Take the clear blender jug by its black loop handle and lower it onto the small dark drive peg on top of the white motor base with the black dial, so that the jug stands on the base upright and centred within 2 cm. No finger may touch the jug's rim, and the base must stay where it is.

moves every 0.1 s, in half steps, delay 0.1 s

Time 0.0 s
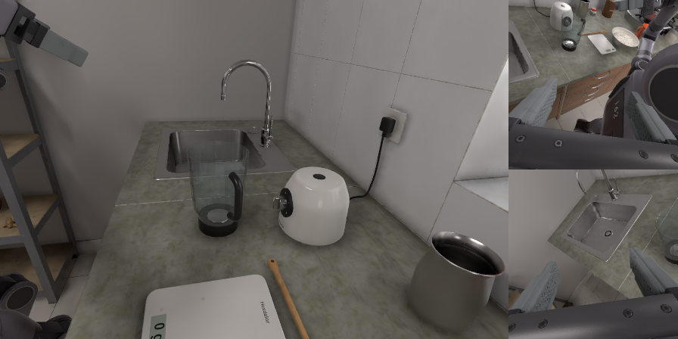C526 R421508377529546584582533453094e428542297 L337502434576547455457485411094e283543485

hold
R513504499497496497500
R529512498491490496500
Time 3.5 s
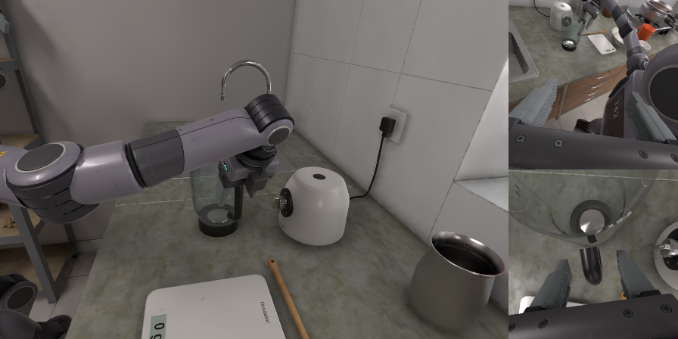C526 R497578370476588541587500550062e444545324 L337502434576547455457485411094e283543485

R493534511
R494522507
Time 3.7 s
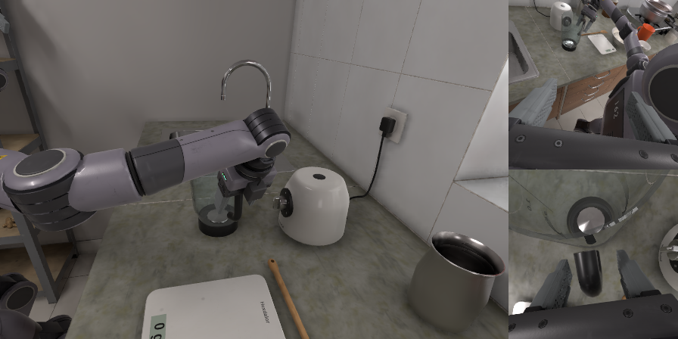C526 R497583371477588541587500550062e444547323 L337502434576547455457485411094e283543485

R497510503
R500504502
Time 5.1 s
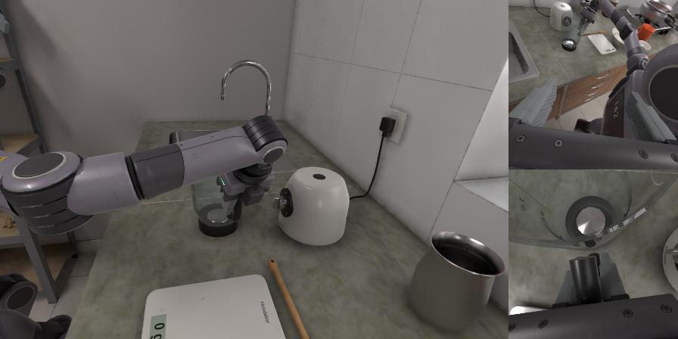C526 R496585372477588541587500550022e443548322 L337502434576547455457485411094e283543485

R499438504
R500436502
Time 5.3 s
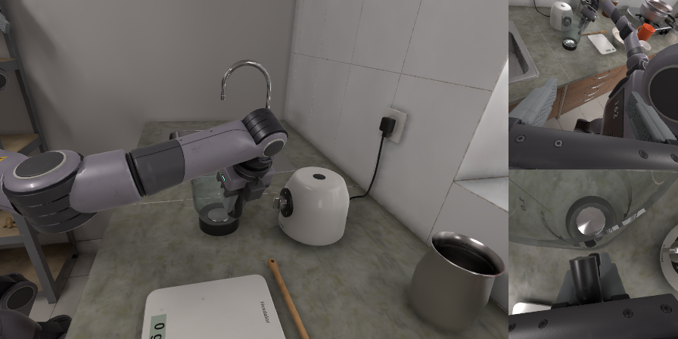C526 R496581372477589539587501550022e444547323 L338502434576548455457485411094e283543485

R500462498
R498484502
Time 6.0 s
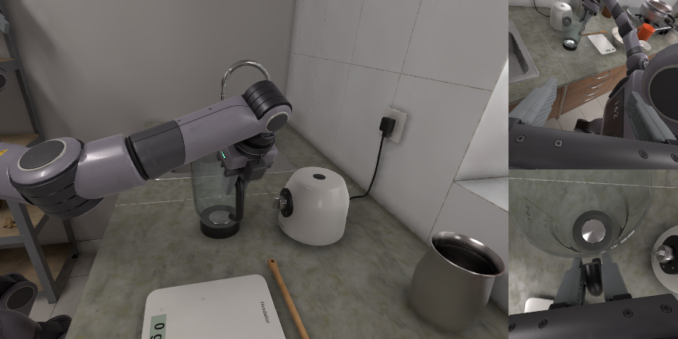C526 R496572372477588541587500549025e444544326 L337502434576547455457485411094e283543485

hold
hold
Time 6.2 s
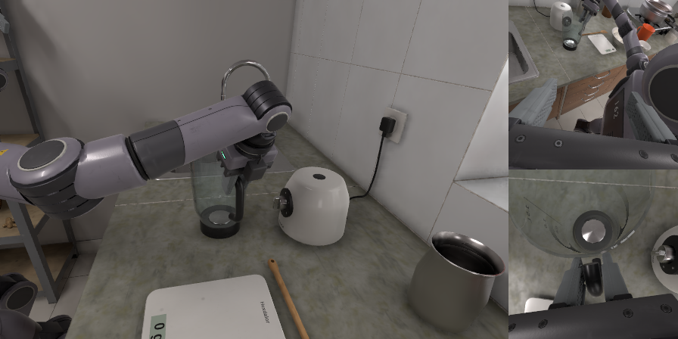C526 R496572372477588541587500549022e444544326 L337502434576547455457485411094e283543485

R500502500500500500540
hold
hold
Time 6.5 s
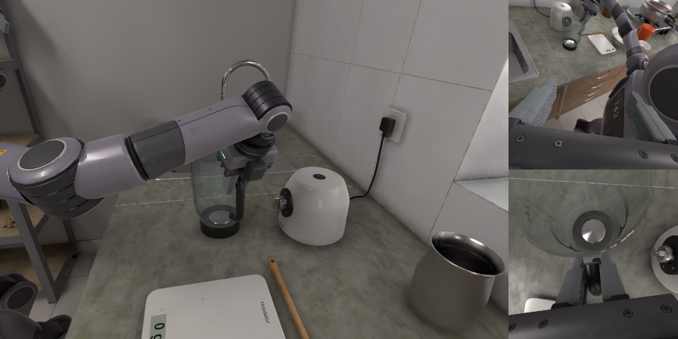C526 R496572372477588541587500549022e444544326 L337502434576547455457485411094e283543485

hold
hold
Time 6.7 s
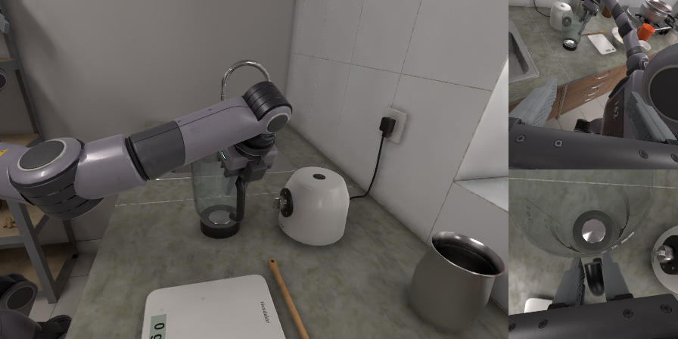C526 R496572372477588541587500549042e444545326 L337502434576547455457485411094e283543485

hold
hold
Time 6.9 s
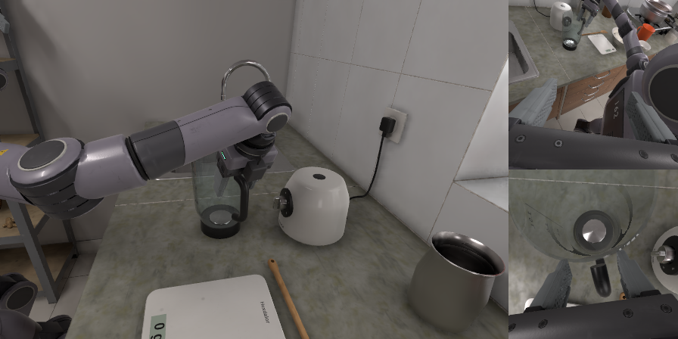C526 R496572372477588541587500550062e444545326 L337502434576547455457485411094e283543485

hold
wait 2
R508516494502498500500
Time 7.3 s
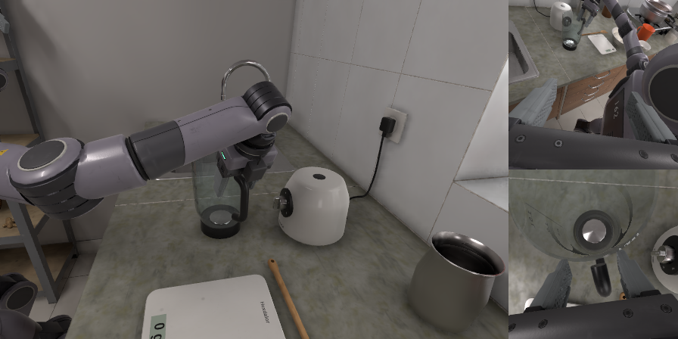C526 R496572372477588541587500549062e444545326 L337502434576547455457485411094e283543485

R514534491503496503500
R516550491505492503500
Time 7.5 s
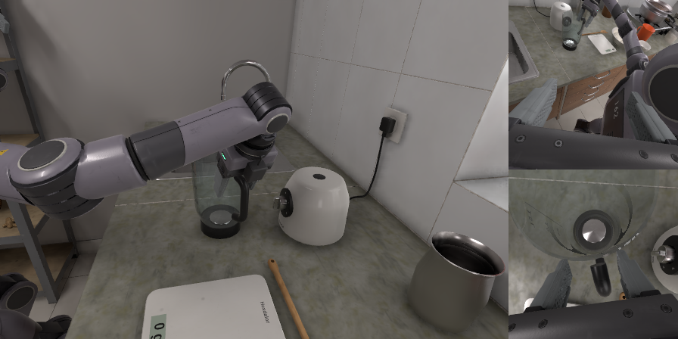C526 R497573372476588541587500550062e444545326 L337502434576547455457485411094e283543485

R513554497507490504500
R506542501
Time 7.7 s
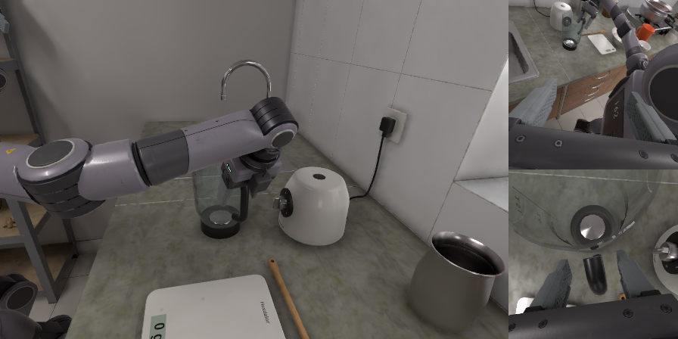C526 R499578371474587542585500552062e445546328 L337502434576547455457485411094e283543485

R499526504
R497512503
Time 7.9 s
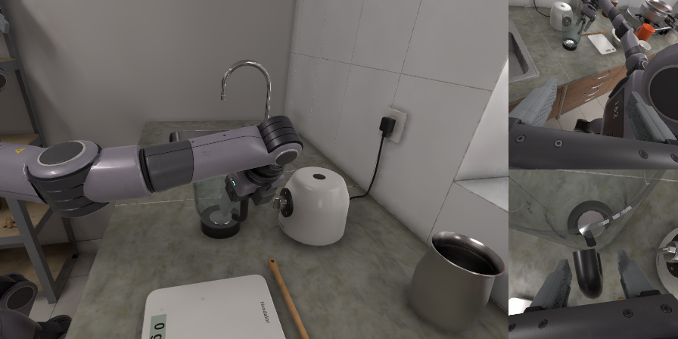C526 R499583371472586543584500555062e446547330 L337502434576547455457485411094e283543485

hold
hold
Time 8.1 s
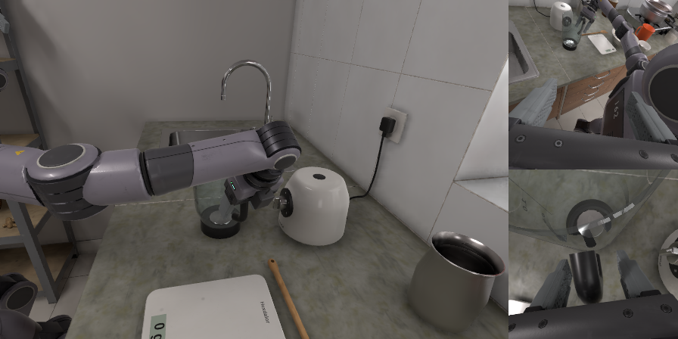C526 R499585371472586543584500555062e445547329 L337502434576547455457485411094e283543485

R500498500500500500460
R500498500500500500460
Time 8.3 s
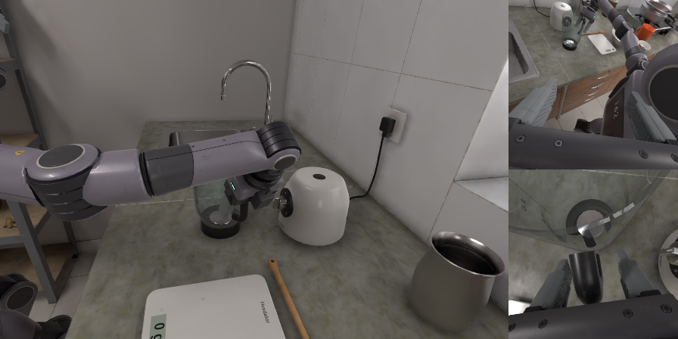C526 R499585371472586543584500555062e445547329 L337502434576547455457485411094e283543485

R500500500500500500460
hold
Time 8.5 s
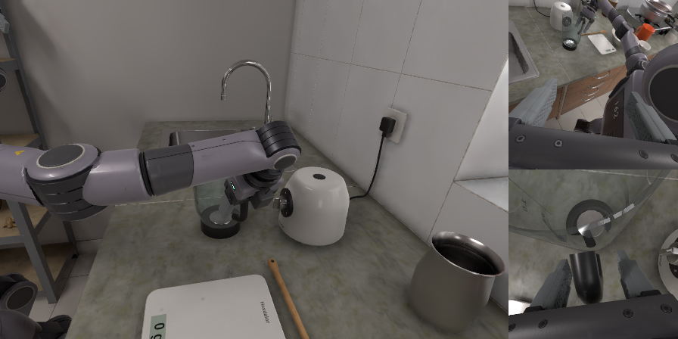C526 R499585371472586543584500555062e445547329 L337502434576547455457485411094e283543485

hold
R500500500500500500460
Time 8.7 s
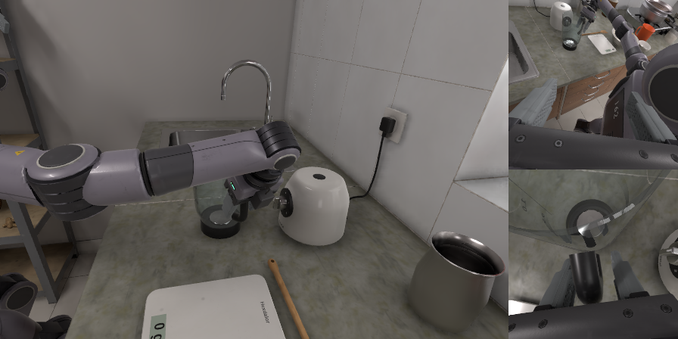C526 R499585371472586543584500555032e445547329 L337502434576547455457485411094e283543485

R500500500500500500478
hold
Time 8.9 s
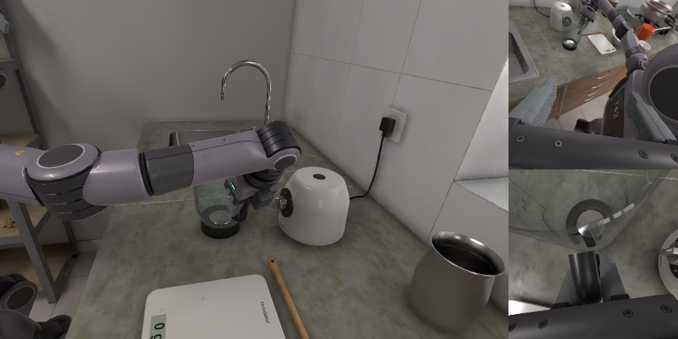C526 R499585371472586543584500555022e445547329 L337502434576547455457485411094e283543485

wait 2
R500490500
R500478500
R500456502
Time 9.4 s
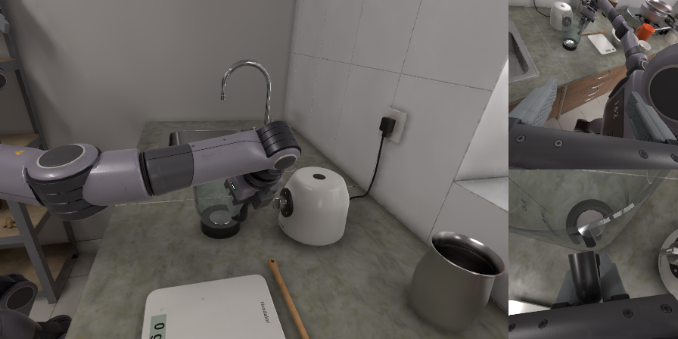C526 R499584371472586543584500554022e445547329 L337502434576547455457485411094e283543485

R497440503
R498438502
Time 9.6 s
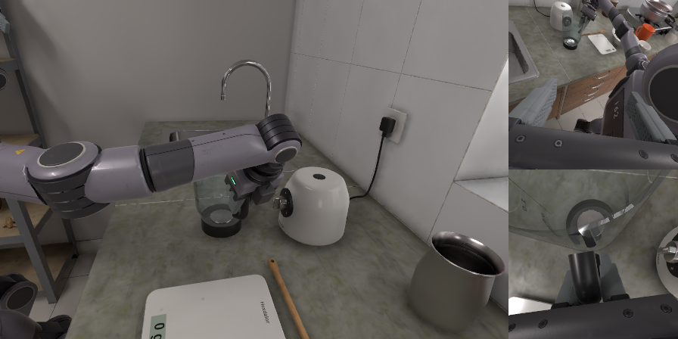C526 R499581371473587541584501554022e446546330 L338502434576548455457485411094e283543485

R498452500
R498472502
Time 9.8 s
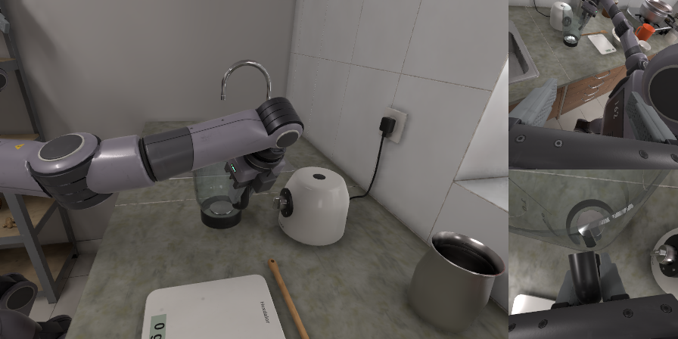C526 R499575371473587542584500555022e446544332 L337502434576547455457485411094e283543485

R498488502
hold
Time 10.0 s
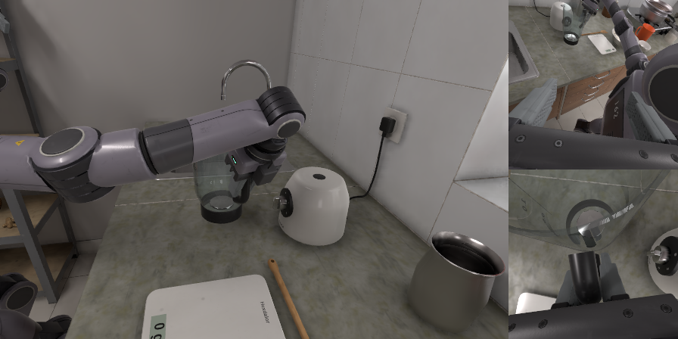C526 R499572371473587542584500555022e446543333 L337502434576547455457485411094e283543485

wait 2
R498494502505500503500
R496494501
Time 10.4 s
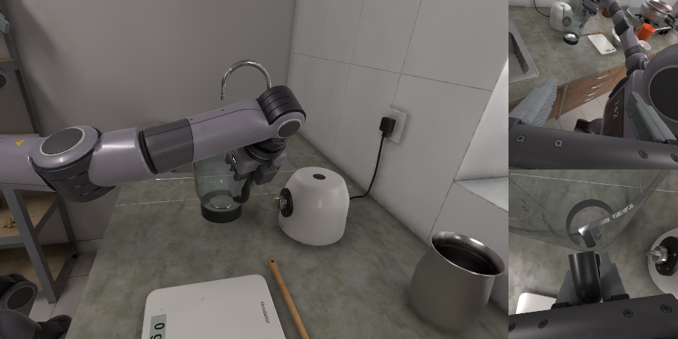C526 R499572371473587542584500554022e446543333 L338502434576547455457485411094e283543485

R496494501505500503500
hold
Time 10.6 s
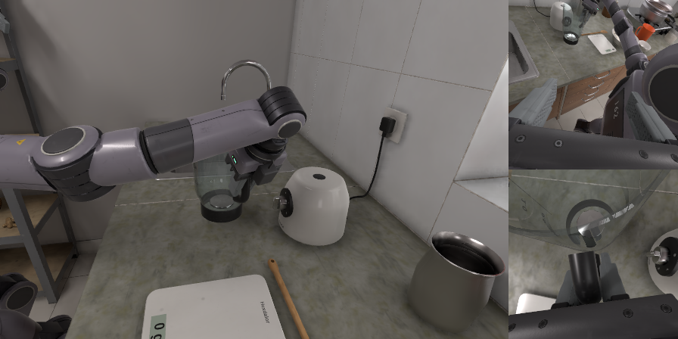C526 R499572371472586542584500554022e446543333 L338502434576547455457485411094e283543485

hold
hold
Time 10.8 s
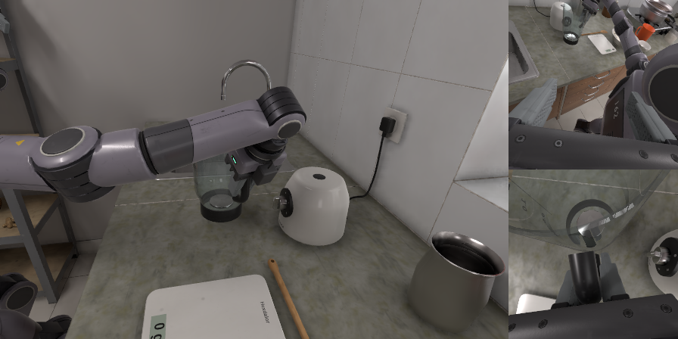C526 R499572371472586543584500554022e446543333 L338502434576547455457485411094e283543485

R495482497503506503500
R491466494505514503500
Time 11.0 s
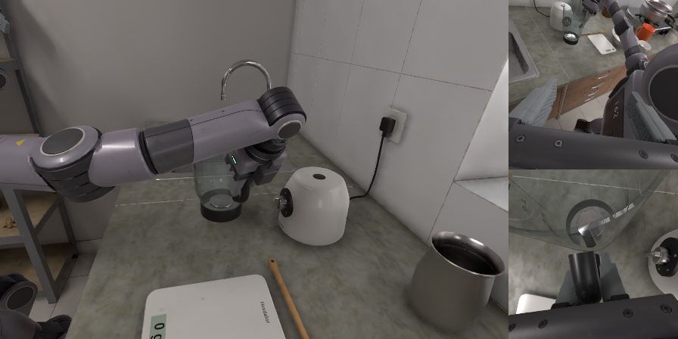C526 R499572371472586543584500554022e446543333 L338502434576547455457485411094e283543485

R488444491505526503500
R486430491505538503500
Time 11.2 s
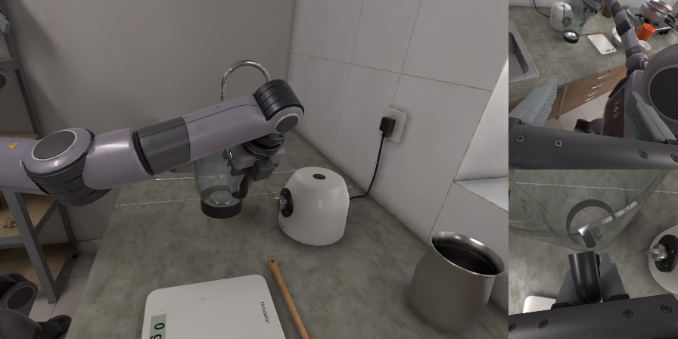C526 R498568370475586545588500548022e445543330 L338502434576547455457485411094e283543485

R488426491504544501500
R492430492503546503500
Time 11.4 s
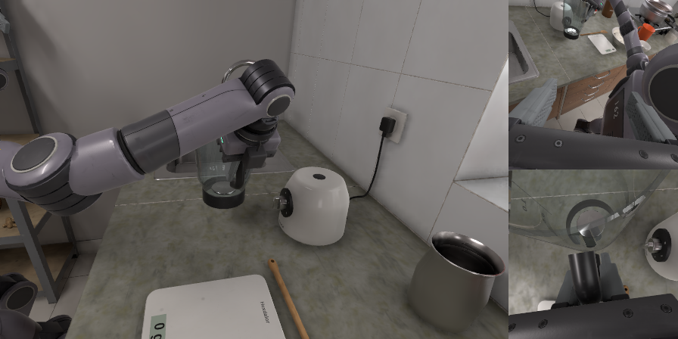C526 R497561369482586548594500534022e444543325 L338502435576547455457485411094e283543485

R497434495505546503500
R500440498505546503500
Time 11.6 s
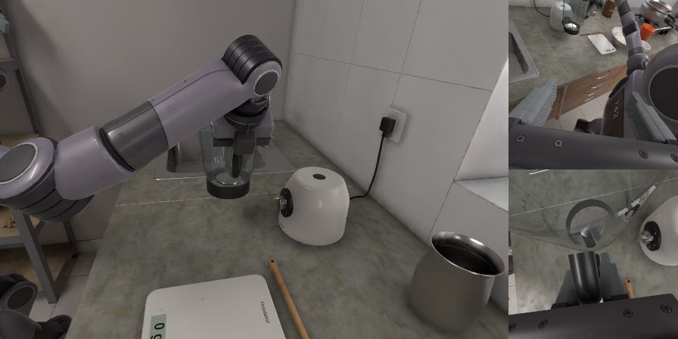C526 R497554369490586550598501518022e443543321 L338502434576547455457485411094e283543485

R506446501506546501500
R509452506504546501500
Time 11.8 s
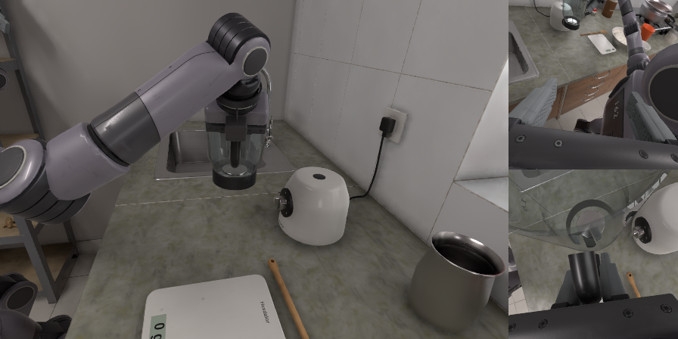C526 R497549368499586551600501501022e442543319 L338502434576547455456485411094e283543485

R514460509504548501500
R518464512504548501500
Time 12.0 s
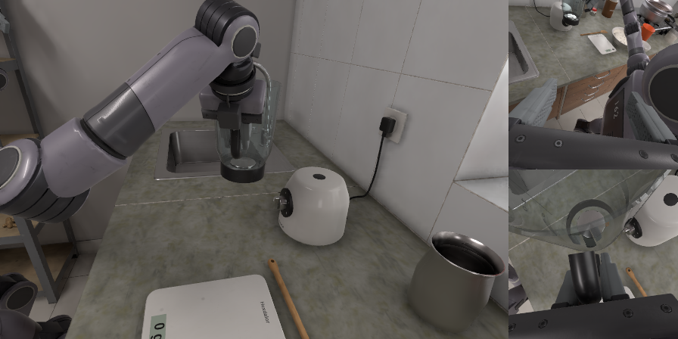C526 R498545369507586550599501483022e442542319 L338502434576547455457485411094e283543485

R519468515504546499500
R522472519504546499500e501486506
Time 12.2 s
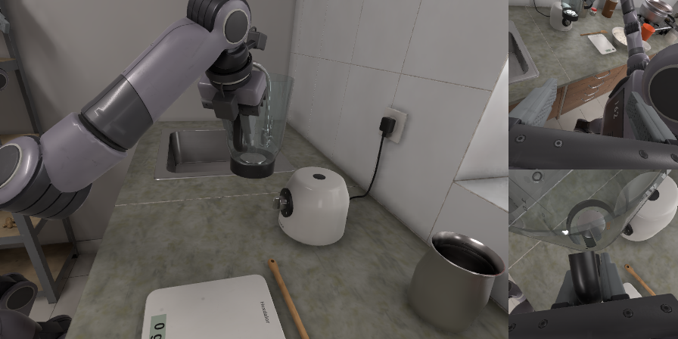C526 R500542370516586548594502466022e442542320 L338502434576548455457485411094e283543485

R526478520504546499500
R530482523504546499500
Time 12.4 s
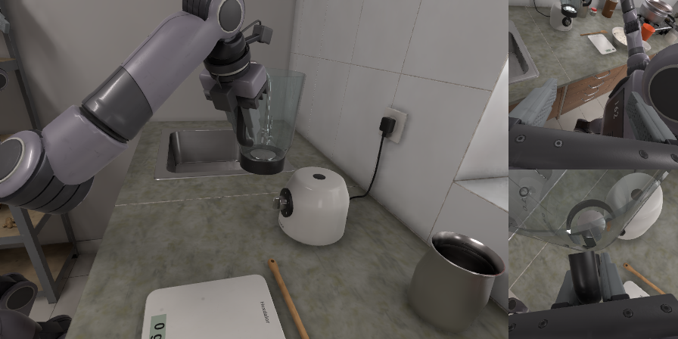C526 R503540372524586544587502450022e442540321 L338502434576548455457485411094e283543485

R533486526504546499500
R536490529504546499500
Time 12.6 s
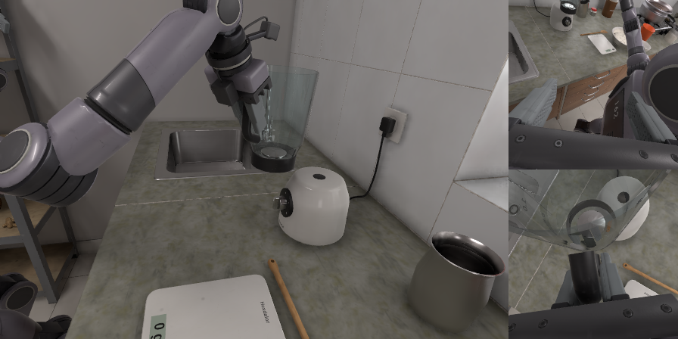C526 R506539374531586540577502436022e443539323 L338502434576548455457485411094e283543485

R540492530502546498500
R544496531502546498500
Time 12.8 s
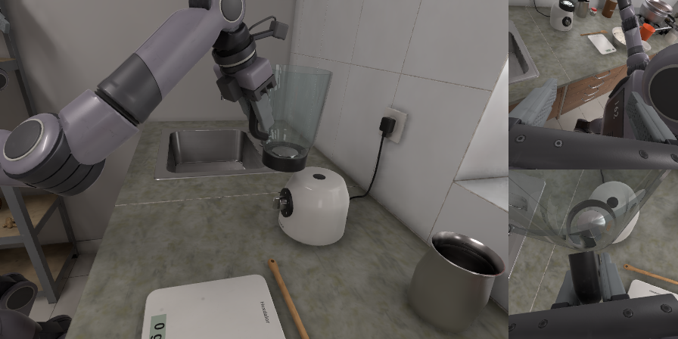C526 R510538377537587534564503424022e444537326 L338502434576548455457485411094e283543485

R548498532503544497500
R551504530503540497500
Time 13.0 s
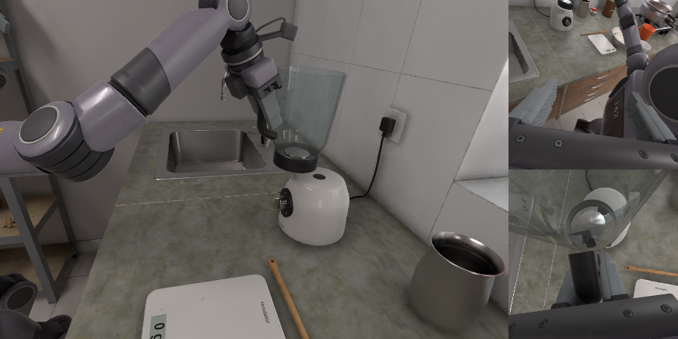C526 R515538381541587527550503414022e444534332 L338502434576548455457485411094e283543485

R547506527501534496500
R540508521501528496500
